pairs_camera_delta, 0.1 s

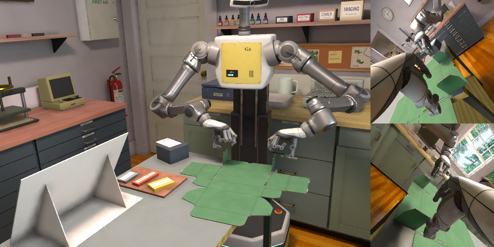R 187 108 1477, 25 97 -1, 80 -22 -56, 28, tips 15 20 122, 17 81 123, 7 47 80, -11 44 72. L 394 130 1372, -31 91 28, 87 39 -29, 28, tips 15 -20 122, 17 -81 124, 7 -47 80, -11 -43 72. Base. Camera 637, -5 -95 -30

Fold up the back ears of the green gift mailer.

R: position x=-52 y=+7 z=-4 rotation rx=+7.3 ry=-4.1 rz=+0.2 grip=-1 thumb thumb_x=+0 thumb_y=+0 thumb_z=+0 index index_x=+0 index_y=+0 index_z=+0 middle middle_x=+0 middle_y=-1 middle_z=+0 ring ring_x=+0 ring_y=+0 ring_z=+0 | L: position x=+26 y=+16 z=-41 rotation rx=+3.1 ry=+5.3 rz=-5.7 grip=+1 thumb thumb_x=+0 thumb_y=+0 thumb_z=+0 index index_x=+0 index_y=+0 index_z=+0 middle middle_x=+0 middle_y=+0 middle_z=+1 ring ring_x=+0 ring_y=+0 ring_z=+0 | base forward=+0 left=+0 turn_left=+0.0
